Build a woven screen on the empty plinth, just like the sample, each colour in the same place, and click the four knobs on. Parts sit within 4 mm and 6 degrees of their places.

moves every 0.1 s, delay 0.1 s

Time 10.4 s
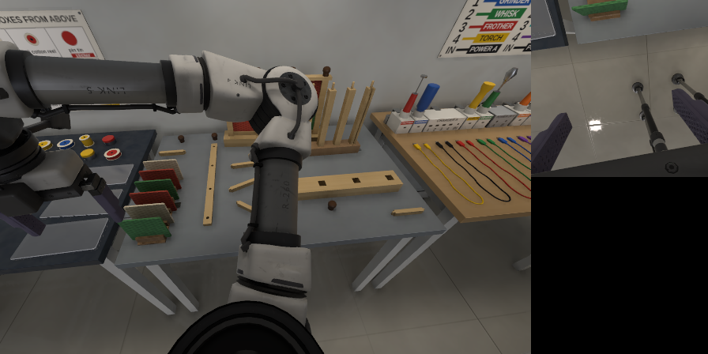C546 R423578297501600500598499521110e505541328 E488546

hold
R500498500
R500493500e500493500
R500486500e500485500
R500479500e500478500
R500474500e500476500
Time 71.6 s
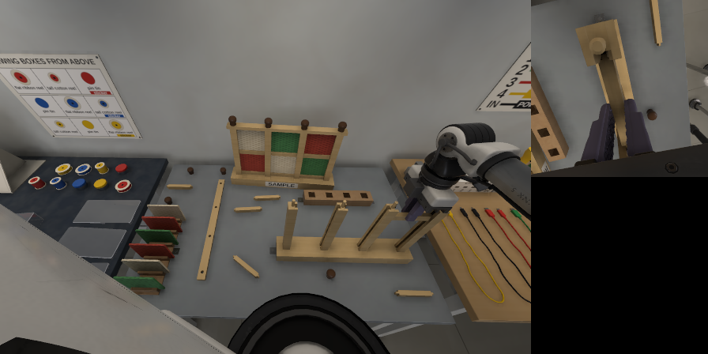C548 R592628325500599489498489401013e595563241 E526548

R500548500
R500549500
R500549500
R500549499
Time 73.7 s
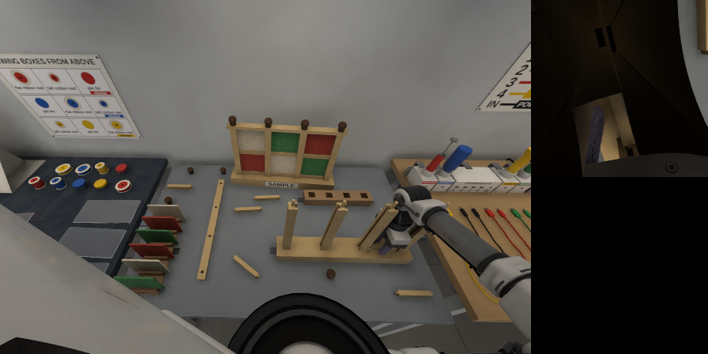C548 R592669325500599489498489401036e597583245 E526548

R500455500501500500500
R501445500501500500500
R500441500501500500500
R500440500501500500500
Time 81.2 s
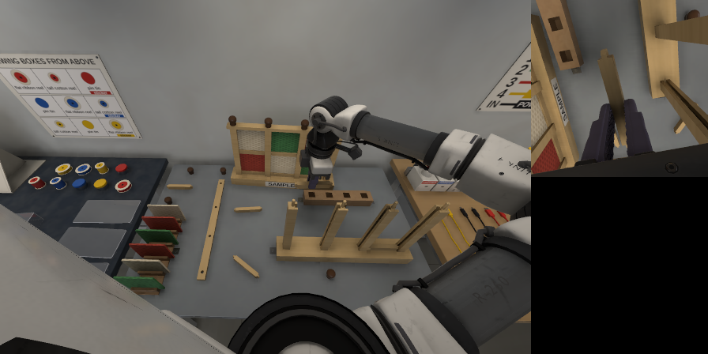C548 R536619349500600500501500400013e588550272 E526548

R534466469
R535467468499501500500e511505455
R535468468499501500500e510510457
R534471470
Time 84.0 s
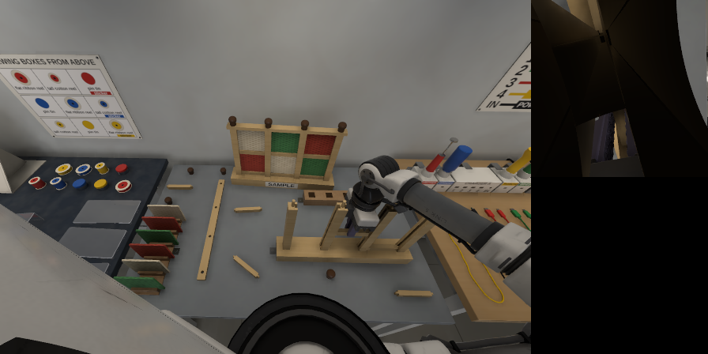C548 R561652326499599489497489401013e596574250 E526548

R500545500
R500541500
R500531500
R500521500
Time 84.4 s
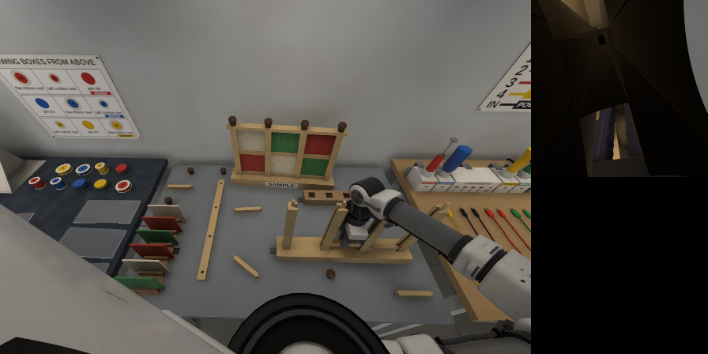C548 R561668326498599489497489401013e596582253 E526548

R500510500
hold
hold
hold
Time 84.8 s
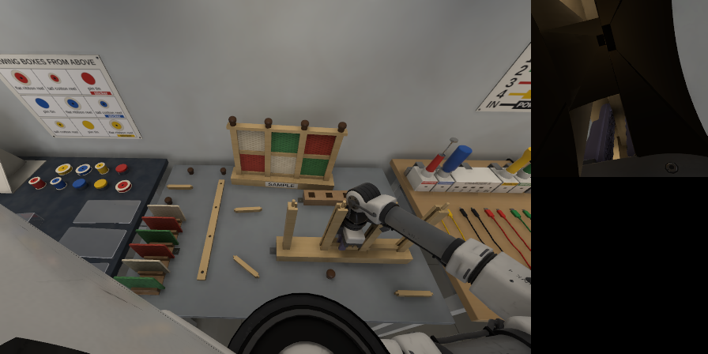C548 R561671326499599489497489401013e596583253 E526548

R500500500500500500514
hold
hold
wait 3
R500499500
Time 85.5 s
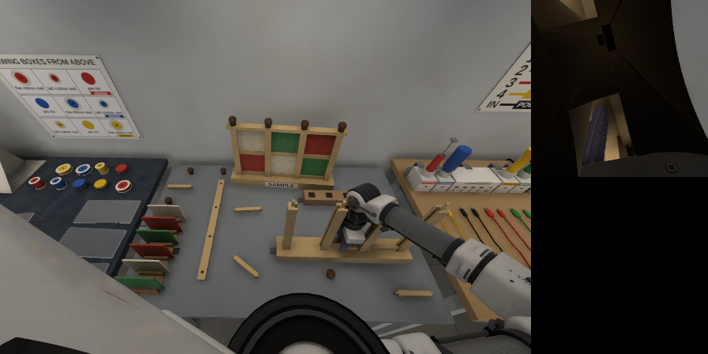C548 R561671326499599489497489401027e596584253 E526548

R500490500
R500478500e501492495
R501462500501500500500
R501450500
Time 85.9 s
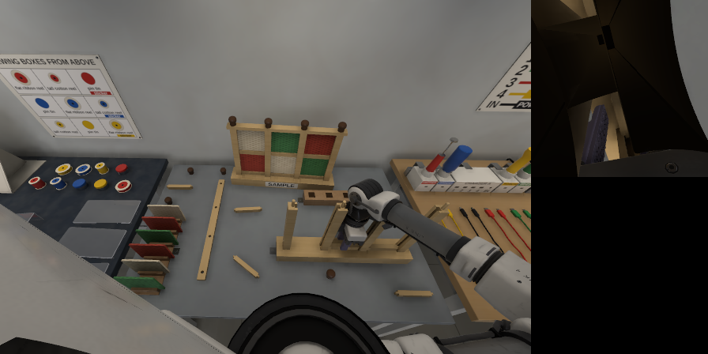C548 R561663326499599490497490401027e596580251 E526548

R500442500501500500500
R500440500501500500500
R500440500
R500440500501500500500
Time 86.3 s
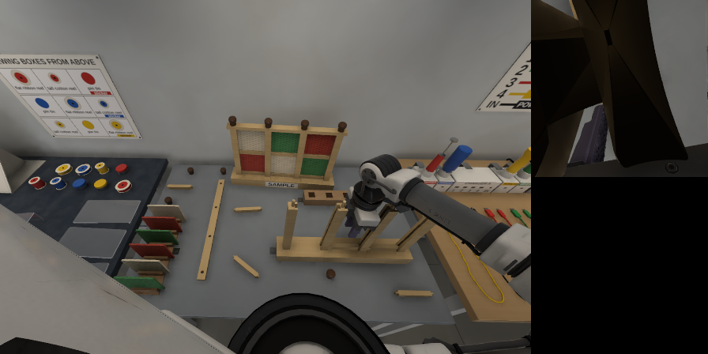C548 R561639326499600492497492400027e596567248 E526548

R500439500501500501500
R500439501501500501500
R500439501501500500500
R500440500501500500500
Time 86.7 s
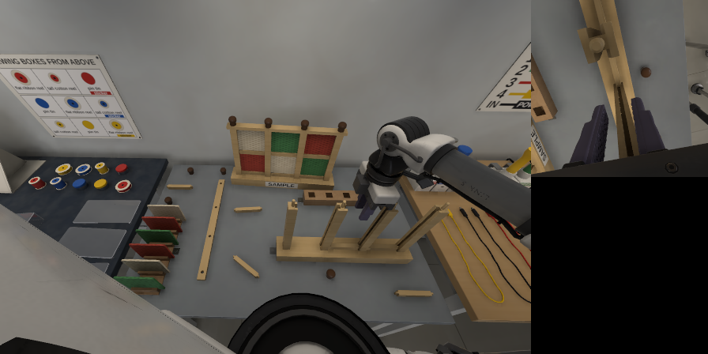C548 R561615326499600493497493400027e594555245 E526548

R501442500
R501446500
R500458501
R500471501
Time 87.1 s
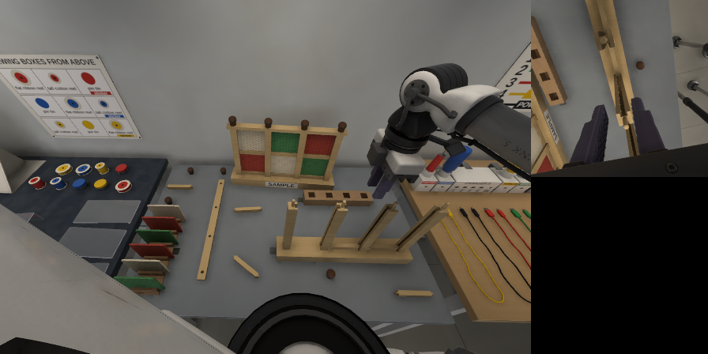C548 R561594326499600494497494400027e591546244 E526548

R500485500500500500500
hold
hold
hold
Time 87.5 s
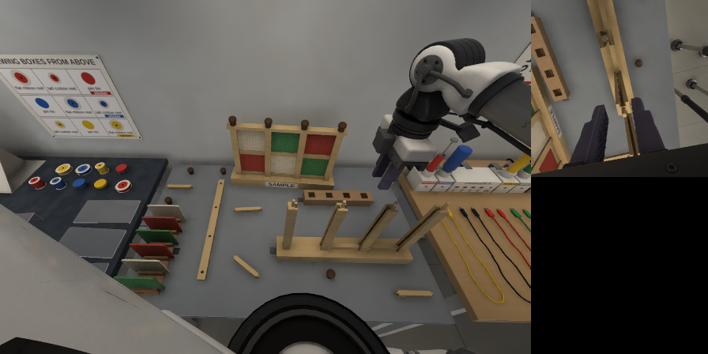C548 R561590326499600494497494400027e590545244 E526548

hold
B497504500
B493512500
B489521499
B485529499
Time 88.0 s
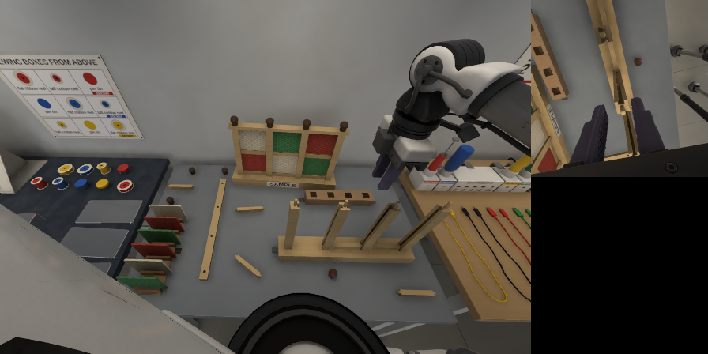C548 R561590326499600494497494400027e590545244 E526548

B482535499
B480540499
B479541498
B479540498
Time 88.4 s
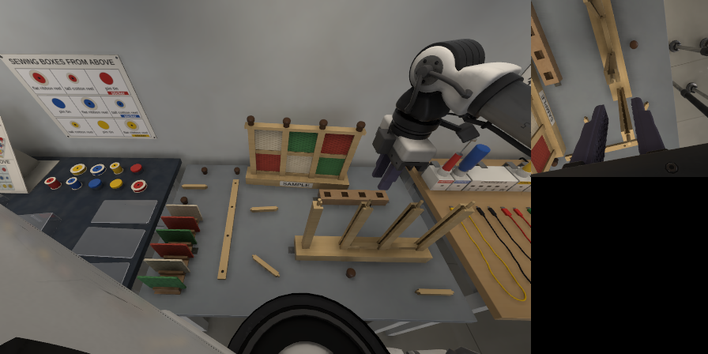C548 R561590326499600494497494400027e591545244 E526548

B481537498
B484532499
B487525499
B491517499
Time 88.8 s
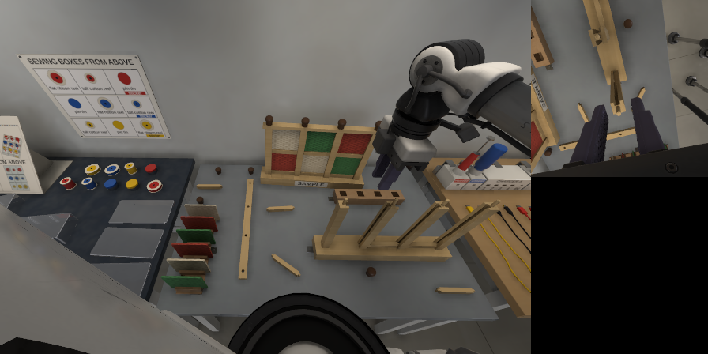C548 R561590326499600494497494400027e591545244 E526548

hold
hold
hold
hold
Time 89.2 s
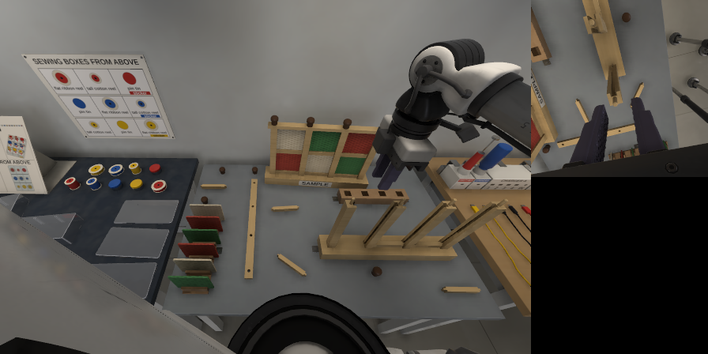C548 R561590326499600494497494400027e590545244 E526548

hold
hold
hold
E499500
E487500
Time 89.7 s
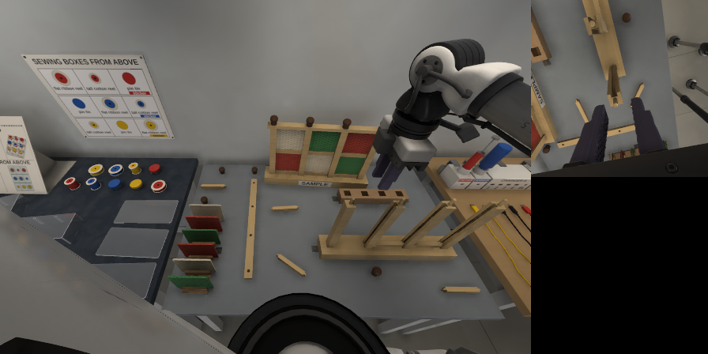C548 R561590326499600494497494400027e590545244 E526548

E466500
E450500
E451500
hold
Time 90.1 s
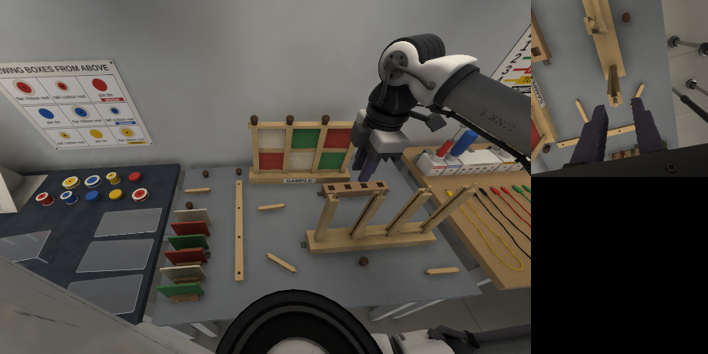C548 R545590334500600494512494401027e587545258 E517548

hold
hold
hold
hold
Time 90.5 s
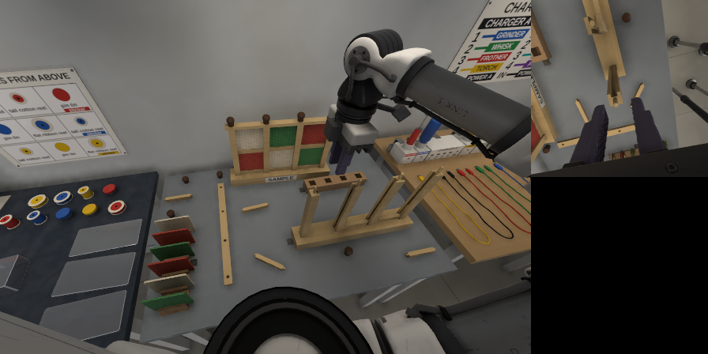C548 R539590337500600494518494402027e585545263 E514548

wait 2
R492504496500503500509
R483510492501507500500
R471518486501513500500
R464526482502516500500e502506502
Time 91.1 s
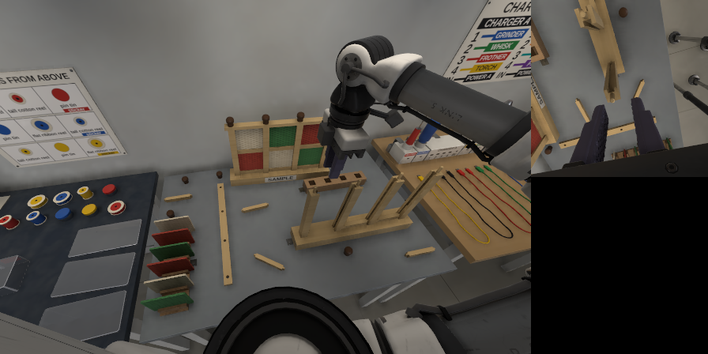C548 R533594334500600495509495401033e585544262 E514548

R461535480502518500500e504515508
R462541481502517500500e503515512
R465546484501515500500
R469550486501513500500
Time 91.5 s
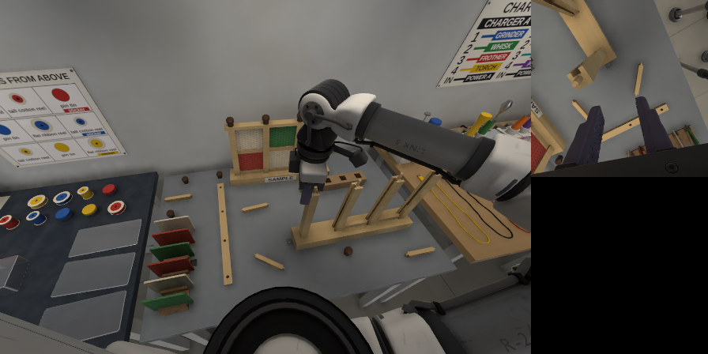C548 R519610326500600497486497401036e586549267 E514548

R474553488501511501500
R478555489501510501500
R480556490501509500500
R480557490501509500500
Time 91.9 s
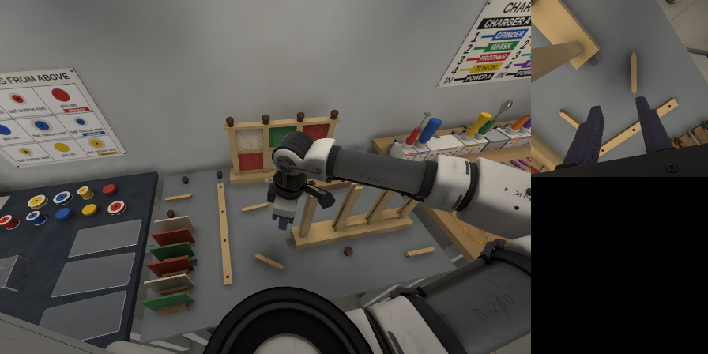C548 R509632322500600499472499404036e585554276 E514548

R481557490501508500500
R482556491501508500500
R484554492501507500500
R487551494501506500500
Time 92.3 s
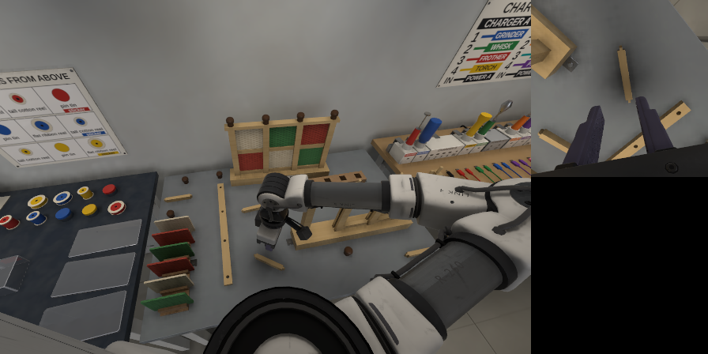C548 R502654318500600500461500408036e582565288 E514548

R492541496
R496529498500501500500
R499514499
R500505500
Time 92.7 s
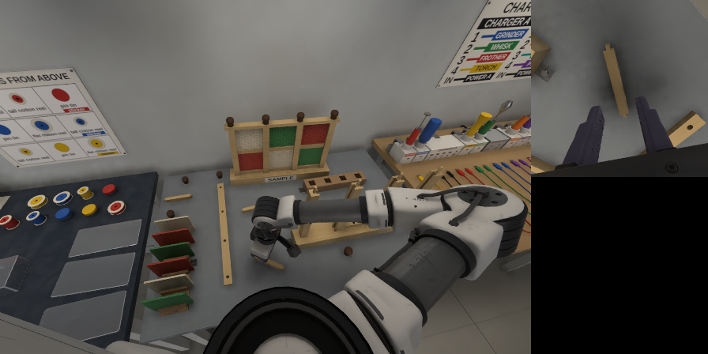C548 R500667317500600500459500409036e580574293 E514548

hold
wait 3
R500499501
hold
hold
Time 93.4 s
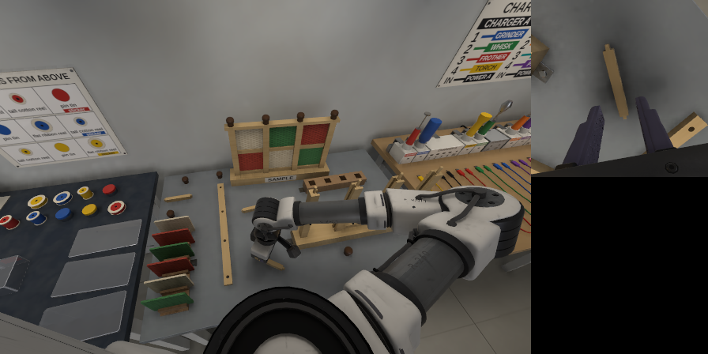C548 R500667317500600500459500409036e580574293 E514548

hold
R501509500
R501518500500501500500
R501527500
R500530500e498523503
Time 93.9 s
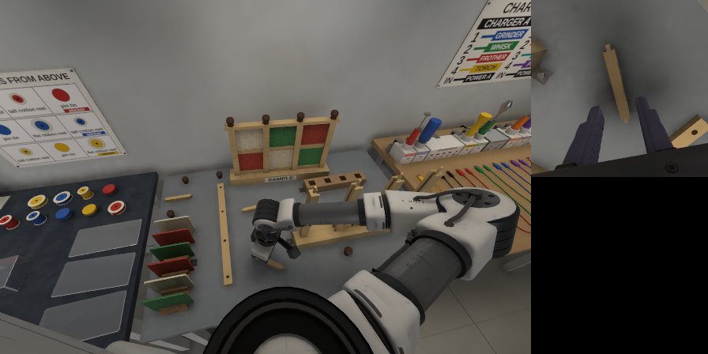C548 R500671317500600500458500409036e580578294 E514548

R500527500e497521503
R500519500e498516501
R500509500
R500504499
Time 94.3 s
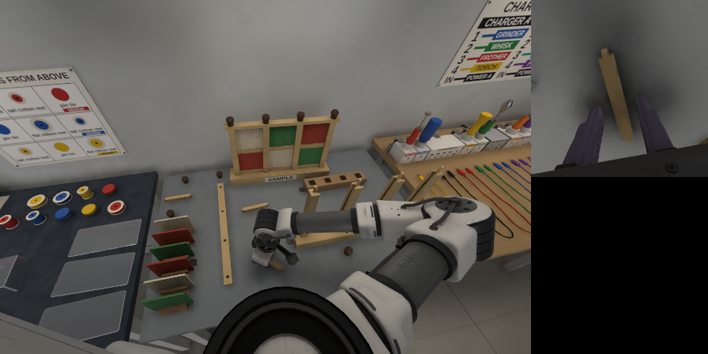C548 R500681317500600500458500409036e579584294 E514548

hold
R500500500
hold
hold
R500500500500500500464
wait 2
